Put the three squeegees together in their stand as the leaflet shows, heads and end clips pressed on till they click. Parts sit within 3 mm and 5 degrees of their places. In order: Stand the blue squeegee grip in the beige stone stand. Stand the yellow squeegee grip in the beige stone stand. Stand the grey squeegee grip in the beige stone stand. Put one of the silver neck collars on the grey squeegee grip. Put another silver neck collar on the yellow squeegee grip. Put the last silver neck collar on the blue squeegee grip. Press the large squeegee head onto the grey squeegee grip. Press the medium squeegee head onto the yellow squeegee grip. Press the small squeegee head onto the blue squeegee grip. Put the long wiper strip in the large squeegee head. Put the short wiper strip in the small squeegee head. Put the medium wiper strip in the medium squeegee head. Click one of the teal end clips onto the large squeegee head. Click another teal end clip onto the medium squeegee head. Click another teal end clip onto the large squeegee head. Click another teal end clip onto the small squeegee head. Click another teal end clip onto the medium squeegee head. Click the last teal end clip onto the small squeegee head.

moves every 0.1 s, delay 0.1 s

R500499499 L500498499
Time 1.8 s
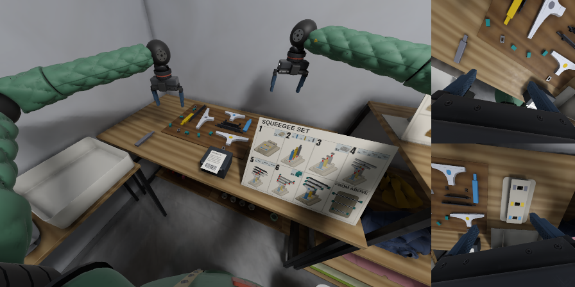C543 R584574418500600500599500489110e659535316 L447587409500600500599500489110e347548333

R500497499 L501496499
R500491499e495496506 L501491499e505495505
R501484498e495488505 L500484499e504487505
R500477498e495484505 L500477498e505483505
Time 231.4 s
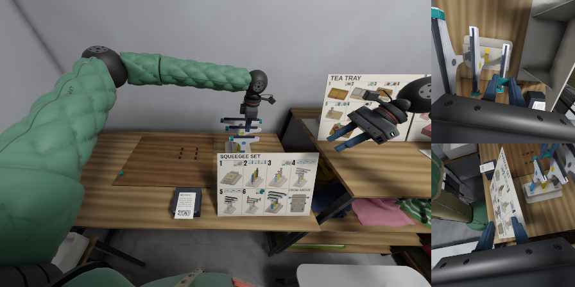C543 R598585336438579501502500600036e696551227 L542608388500600500489500401022e415534369

L527520497500494499500e534515506
L516520497500496499500
L506514499
L501507499
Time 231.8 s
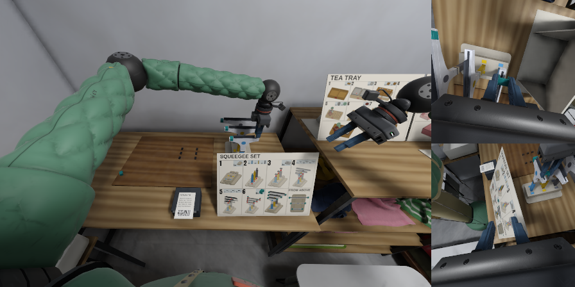C543 R598584336438579501502500600036e696551227 L553616387500600500497500400022e428538371

L499502499
hold
hold
L499498499500499500500
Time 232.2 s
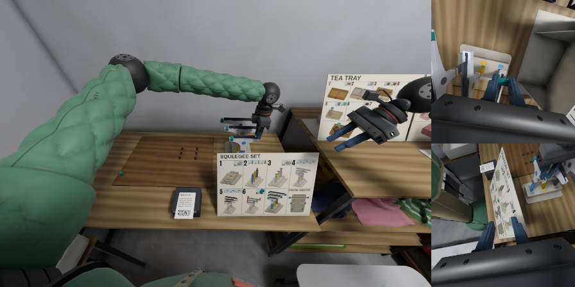C543 R598584336438579501502500600036e696551227 L554618387500600500497500400022e429539372

hold
hold
L499499499
hold
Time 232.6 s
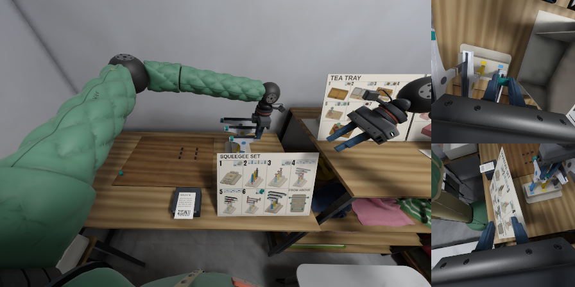C543 R598584336438579501502500600036e696551227 L554618387500600500498500400022e429539372

hold
L498499499
hold
hold
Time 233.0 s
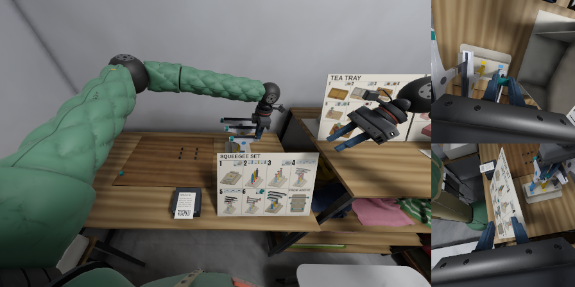C543 R598584336438579501502500600036e696551227 L553618387500600500498500400022e429539372

hold
L499499499
L499502499500501499500
L500504500
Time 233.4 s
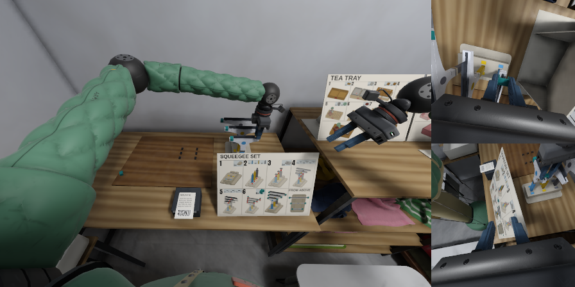C543 R598584336438579501502500600036e696551227 L553618387500600500498500400022e429539372

L499504500
L499504499
L499504499
L499504499
